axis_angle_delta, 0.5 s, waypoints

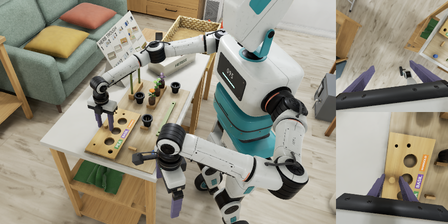R 622 -237 840, 0 0 -100, -79 61 0, 50. L 504 327 1088, 0 0 -100, 0 -100 0, 128. Base. Camera 673 738 1874, -25 -67 -70, -95 32 4

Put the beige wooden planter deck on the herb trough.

right position: 0.0 0.0 0.0; gripper: 0.0
left position: 0.0 0.0 0.0
base: 0.0 0.0 0.0
